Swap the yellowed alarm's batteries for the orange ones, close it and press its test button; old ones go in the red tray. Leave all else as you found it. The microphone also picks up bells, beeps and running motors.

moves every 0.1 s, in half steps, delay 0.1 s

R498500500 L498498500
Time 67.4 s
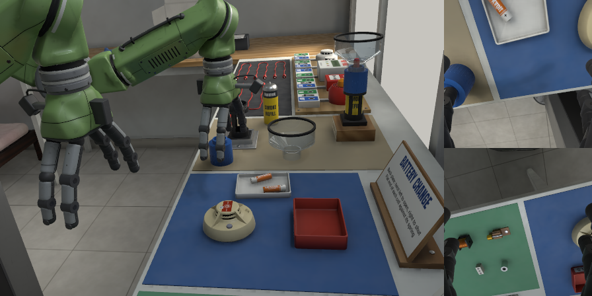C525 R446568372500600500535500594126t518426647i518574647m482574647r482426647e379533347 L492586445500600500465500406126t518574647i518426647m482426647r482574647e418542438

L496496499500512498500
L494492497500532498500
L493488495498558498500
L493484495499580496500
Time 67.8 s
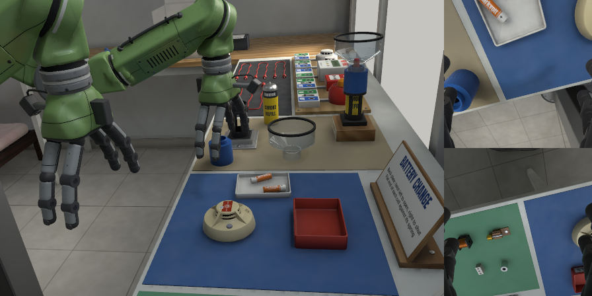C525 R446568372500600500535500594126t518426647i518574647m482574647r482426647e379533347 L491585444501600500450500414126t518574647i518426647m482426647r482574647e417543438

L491484494499592494500e486504499
L491482494501594492500e484498499
L491482494501594492500e484494499
L489482492503596492500e486496499
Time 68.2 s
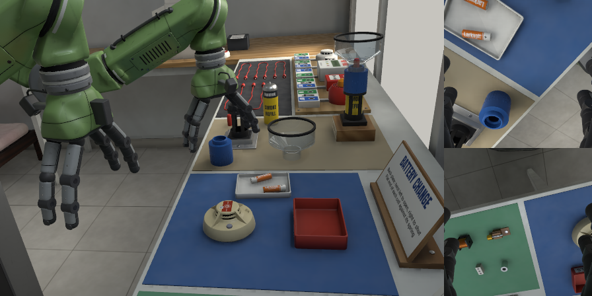C525 R446568372500600500535500594126t518426647i518574647m482574647r482426647e379533347 L490581443506600498406505465126t518574647i518426647m482426647r482574647e414543438

L491482492503596492500e486498499
L491482492505594493500e490500500
L491480494506594491500e490504498
L491482494506594491500e488506498
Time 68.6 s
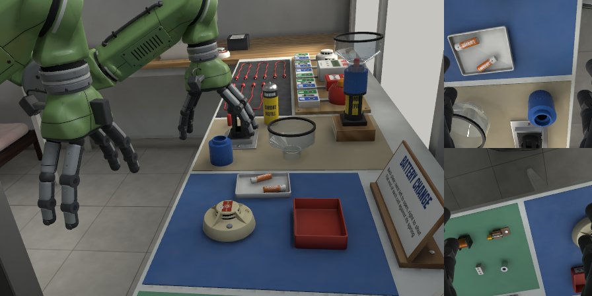C525 R446568372500600500535500594126t518426647i518574647m482574647r482426647e379533347 L489577441510599496407510536126t518574647i518426647m482426647r482574647e412543437

L491482494508594489500
L491482494510594490500
L491484492510594490500
L491482492512594490500
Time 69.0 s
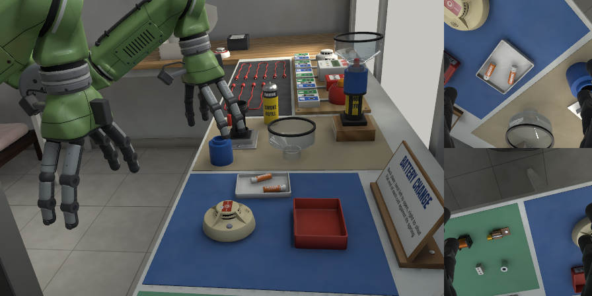C525 R446568372500600500535500594126t518426647i518574647m482574647r482426647e379533347 L487574440514599494455512589126t518574647i518426647m482426647r482574647e409545437

L491482494512594488500e492502499
L491482494512594488500
L491484494512578490500
L495490495507554493500
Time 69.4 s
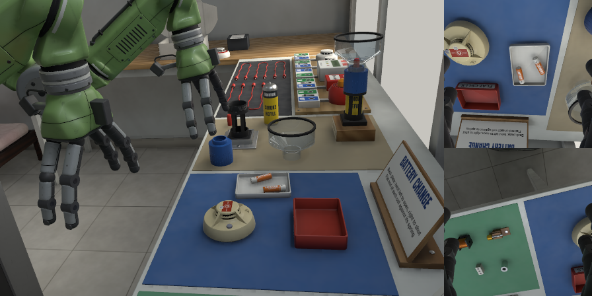C525 R446568372500600500535500594126t518426647i518574647m482574647r482426647e379533347 L486570439518598492524504597126t518574647i518426647m482426647r482574647e408546437

L496494497505532497500
L498498500502512498500
hold
hold
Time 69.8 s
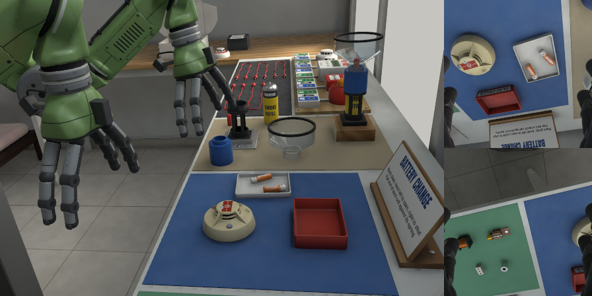C525 R446568372500600500535500594126t518426647i518574647m482574647r482426647e379533347 L485569438519598491543500590126t518574647i518426647m482426647r482574647e408547437

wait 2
L496498499
hold
L496498499
hold
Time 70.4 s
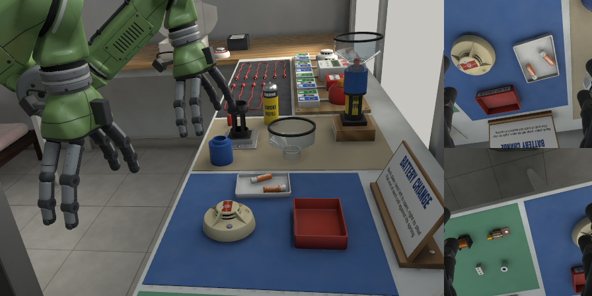C525 R446568372500600500535500594126t518426647i518574647m482574647r482426647e379533347 L485569438519598491543500590126t518574647i518426647m482426647r482574647e408547437

L498498500
hold
B500501500
B497508500
B493519500
B489532500
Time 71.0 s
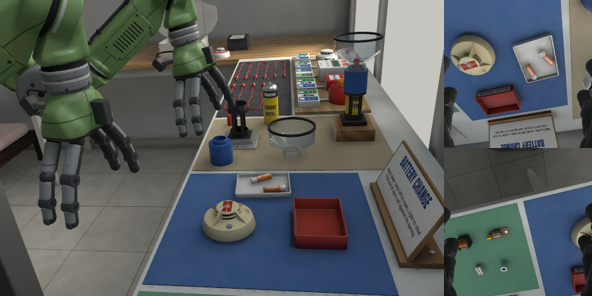C525 R446568372500600500535500594126t518426647i518574647m482574647r482426647e379533348 L485569439519598492543500590126t518574647i518426647m482426647r482574647e408547438

B486542500
B483550500
B482553500
B482552500
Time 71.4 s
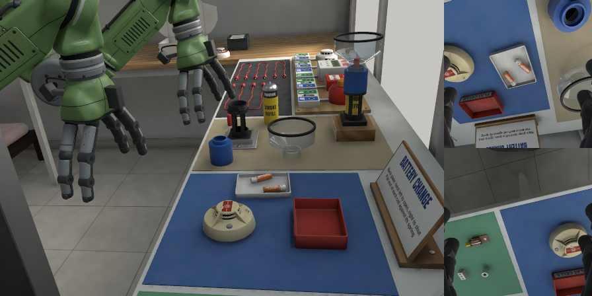C525 R447568387500600500535500594126t518426647i518574647m482574647r482426647e380533366 L485569454519598492543500590126t518574647i518426647m482426647r482574647e408547456

B484547499
B487540499
B490530500
B494518500
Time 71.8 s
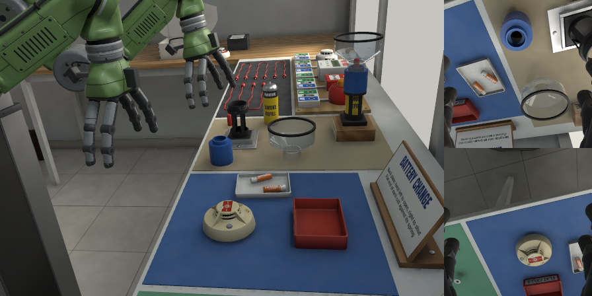C525 R447568412500600499535500594126t518426647i518574647m482574647r482426647e380533388 L486569479519598491543500590126t518574647i518426647m482426647r482574647e409547478

hold
hold
B500500500
hold
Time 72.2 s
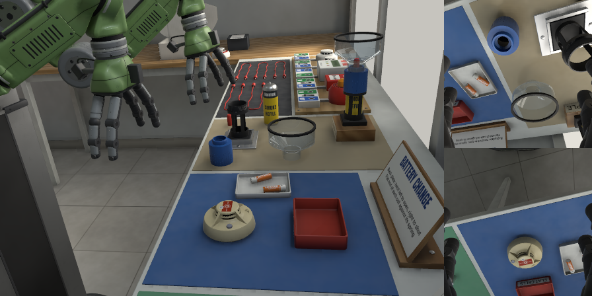C525 R448568418500600500535500594126t518426647i518574647m482574647r482426647e380533393 L486569485519598491543500590126t518574647i518426647m482426647r482574647e409547483

hold
hold
hold
hold
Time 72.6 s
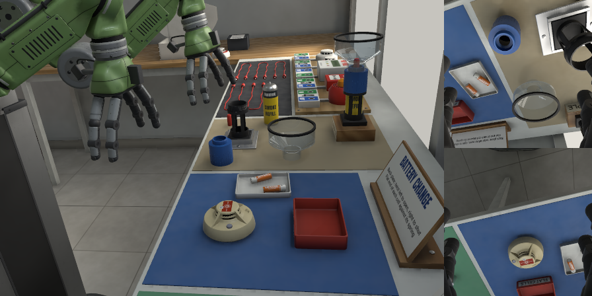C525 R448568418500600500535500594126t518426647i518574647m482574647r482426647e380533393 L486569484519598491543500590126t518574647i518426647m482426647r482574647e409547483

hold
hold
hold
R519508497500494500500t500501500i500499500m500499500r500501500 L499506484498512500500t500499500i500501500m500501500r500499500
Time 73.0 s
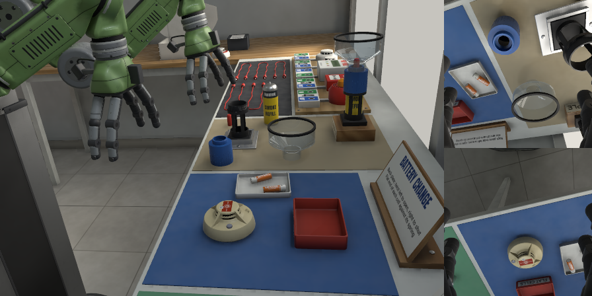C525 R448568418500600500535500594126t518426647i518574647m482574647r482426647e380533393 L486569485519598491543500590126t518574647i518426647m482426647r482574647e409547484

R544520492500486500500t500505500i500495500m500495500r500505500 L502512466496528501500t500493500i500507500m500507500r500493500e502500500
R572532485500480500500 L504520446494544501500t500488500i500512500m500512500r500488500e500492500
R589540478500474500500t500504500i500496500m500496500r500504500 L505526430490556500500t500489500i500511500m500511500r500489500e500492500
R597544471500472498500t500503500i500496500m500496500r500504500e574510507 L506528422488560498500t500494501i500505501m500505501r500495501e508498499
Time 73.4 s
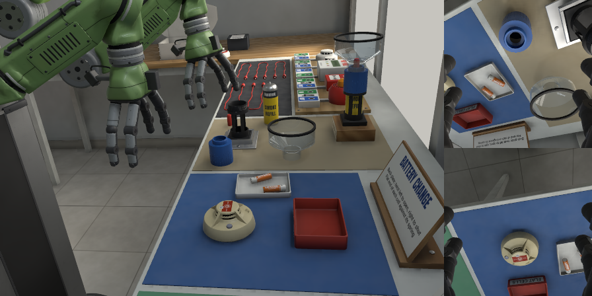C525 R454571417500600500529500596124t518430647i518570647m482570647r482430647e388536395 L487571479517598487555502583122t518569647i518431647m482431647r482569647e409546483

R594548466500472498500t500503500e536500503 L506528422489560496500t500484502i500527502m500527502r500473502e514510499
R584558464501472496500t500503501i500494501m500494501r500506501 L506528422487560492500t500502500i500502500m500502500r500498500
R573566467500472498500t500518503i500472503m500472503r500528503 L504528421483560491500t500503498i500497498m500497498r500503498
R554556473500478498500t500501500i500497500m500497500r500503500 L504526423484558489500t500505498
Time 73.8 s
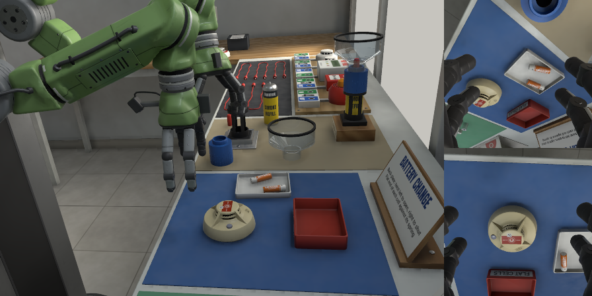C525 R477584410499600500505500600114t518434647i518564647m482564647r482436647e403536396 L489578460509596472589505545086t518554649i518452649m482452649r482548649e412548483

R531538483501486496500t500512501i500482501m500482501r500518501 L503526427484556487500
R514518492t500491497i500515497m500515497r500485497 L500520443486542489500
R501504496t500493498 L499512461489528492500
Rt500491498 L497504481495514495500
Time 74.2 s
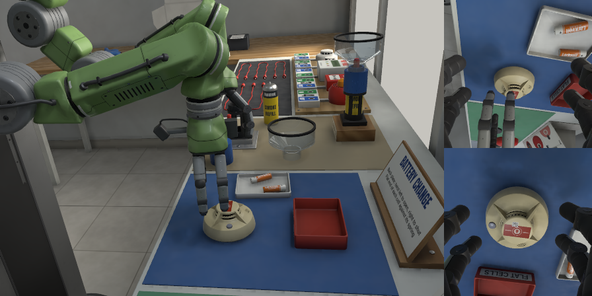C525 R486593406499600500494500600090t518444649i518550649m482550649r482450649e410539396 L490584445502591459600501507101t518559647i518441647m482441647r482559647e417553482

hold
hold
L500498500
hold
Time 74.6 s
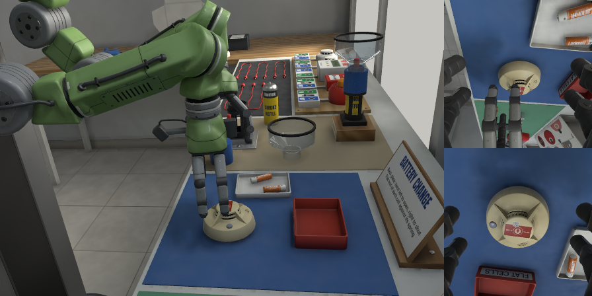C525 R486593406500600500494500600113t518435647i518565647m482565647r482435647e410539396 L490585442501590457600499500101t518559647i518441647m482441647r482559647e417554482

hold
hold
R496498499
hold
hold
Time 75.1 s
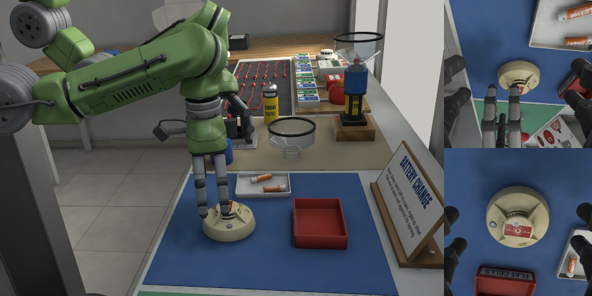C525 R486593406500600500494500600114t518435647i518565647m482565647r482435647e409539396 L490584442501590457600499501101t518559647i518441647m482441647r482559646e418554482

hold
R506514501t500502500i500499500m500499500r500501500
R516528501500498500500t500512501i500485502m500485502r500515502
R522540500t500503500i500498500m500498500r500502500
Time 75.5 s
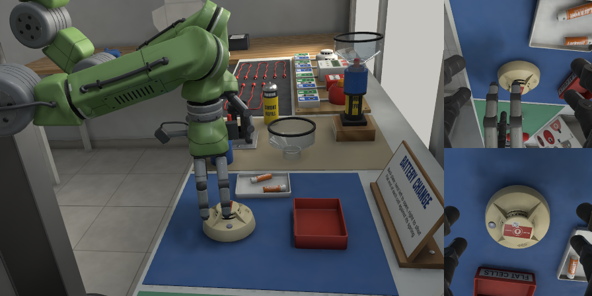C525 R487595406500600500494500600111t518437647i518564647m482564647r482436647e410539396 L490584442502590457600499501101t518559647i518441647m482441647r482559646e418554482

R522546500t500507501i500489501m500489501r500511501
R514550499t500497500i500504499m500504499r500496499
R506550499t500498499i500501499m500501499r500499499
R500538500t500502499i500497499m500497499r500503499
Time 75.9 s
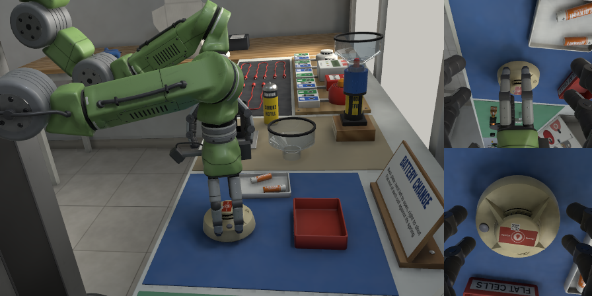C525 R491606406499600500493500600099t518442647i518557647m482557647r482443647e415542396 L490585442501590457600499501101t518559647i518441647m482441647r482559646e418554482

R498524500t500510499i500490499m500490499r500510499
R498510500t500513500i500489500m500489500r500511500
Rt500510500i500488500m500500501r500499500
Rt500503501m500488501r500512501
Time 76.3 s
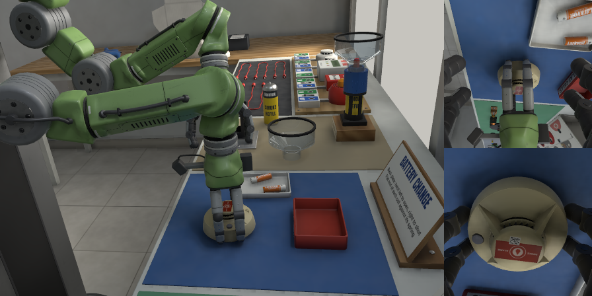C525 R491610406500600500493500600088t518448646i518552646m482553646r482447646e415544396 L490584442502590457600499501101t518559647i518441647m482441647r482559646e417554482

Rt500518500i500468497m500466497r500533497
Rt500533496i500450489m500449488r500552489
Rt500537494i500447486m500446485r500556486
hold
R498502498
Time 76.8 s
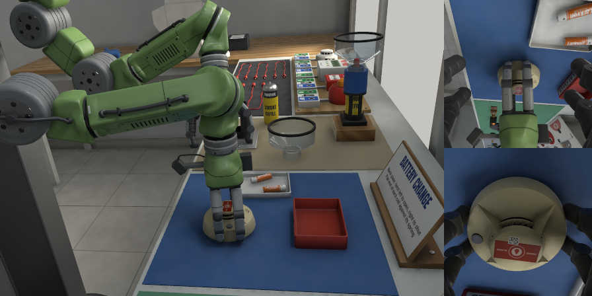C525 R491610406500600500493500600084t519449647i518549647m482550647r482448647e415544396 L490584442502590457600499501101t518559647i518441647m482441647r482559646e418554482

R498508498
R498514498
R496520497500496500500
R496524497500490500500e500514500 Le500498500
R496524497500480502500e500512500
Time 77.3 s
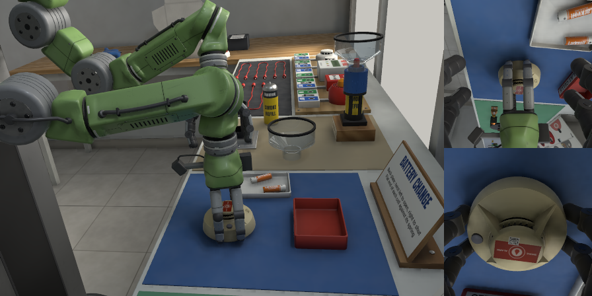C525 R491610406501600500492500600084t520449647i518549646m482550647r482448647e415544396 L490584442502590457600498501101t518559647i518441647m482441647r482559646e418553482

R496524497500472502500
R496524497500468502500
R496524497500466502500
R496524497500464502500
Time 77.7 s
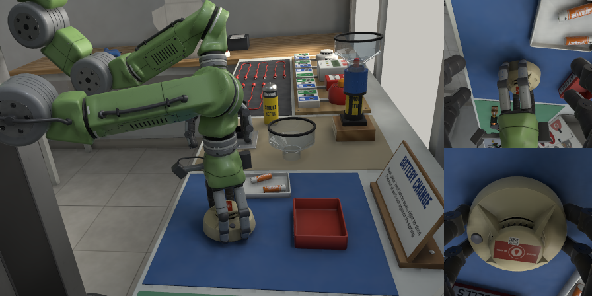C525 R491610406501600500474500597084t520449647i518549646m482550647r482448646e415544396 L490584442502590457600498500101t518559647i518441647m482441647r482559646e418553482

R496524497500464502500
R496524497500466502500
R496524497500466502500
R498524498500464502500
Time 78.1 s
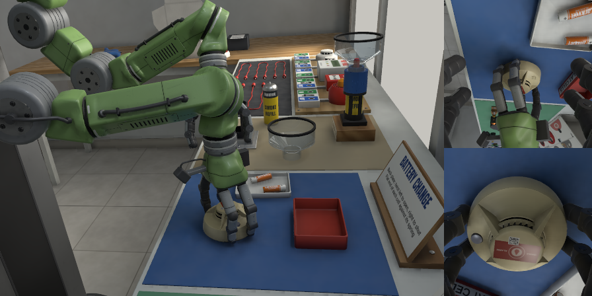C525 R491610406500600500451501587084t520449647i518549646m482550647r482448646e415544396 L489584442502590457600498501101t518559647i518441647m482441647r482559646e418553482

R496522497500466502500
R496512499500480500500
R496500499500492500500
R496484499
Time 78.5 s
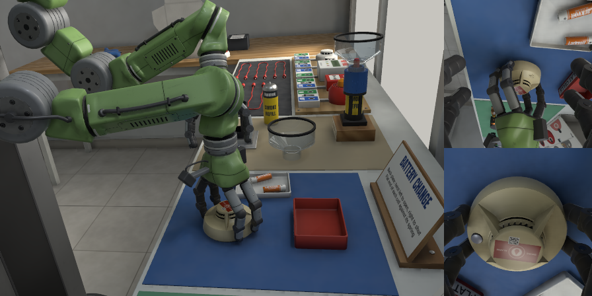C525 R491610406500600500434501575084t520449647i518549646m482550647r482448646e415543396 L490584442502590457600498501101t518559647i518441647m482441646r482559646e418553482

R498468500
R498452500
R494452501
R496462499
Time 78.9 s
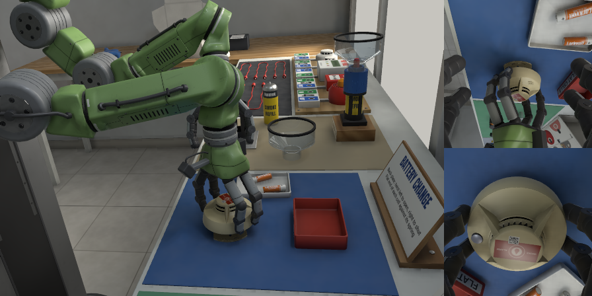C525 R492606406500600500433500574084t520449647i518549647m482550647r482448647e414542396 L491585442501590457600499501101t518559647i518441647m482441647r482559646e417553482

R500476500 L498500500
hold
R500496500
hold
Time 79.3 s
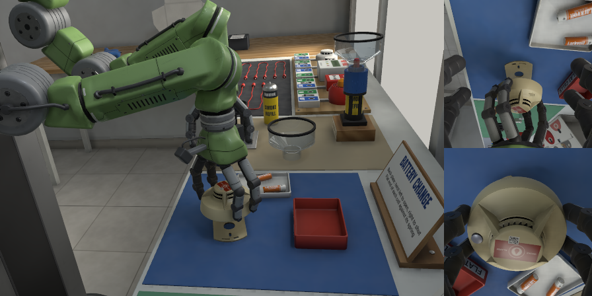C525 R491599406500600500433500574084t520449647i518549647m482550647r482448647e415540396 L490584442502590457600499501101t518559647i518441646m482441647r482559646e417553482

hold
R497490495493498493500 L501494496500502502500
R497482491485494483500 L506488491499504504500
R496476487476490475500 L511480484497508504500
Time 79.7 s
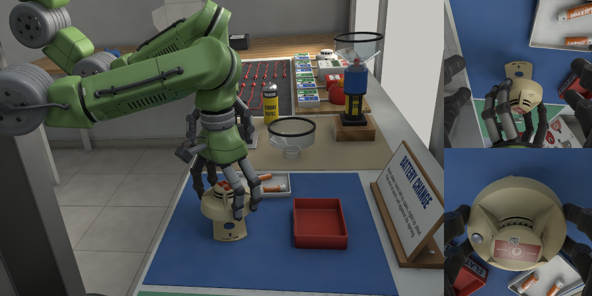C525 R491599406501600499433501574084t520449647i518549647m482550647r482448647e414540397 L490584442501590457600499500101t518559647i518441646m482441646r482559646e418553482

R497470483469488468500 L514476480497510506500
R497466481466488465500 L518472479497510506500
R497466481464488465500 L518472477497508506500
R499466482464490465500 L516474477497508506500
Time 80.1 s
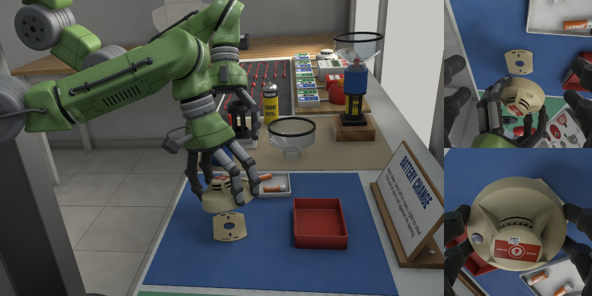C525 R492592402525594478431534564084t520449647i518549647m482550647r482448647e402544398 L494579438494589456600503493101t518559647i518441646m482441646r482559646e426549480

R499468482463490467500 L516474479497510506500
R498470479461490469500 L518474479497510506500
R498468479461492469500 L518474479497508506500
R499468482461492469500 L516474479497508506500
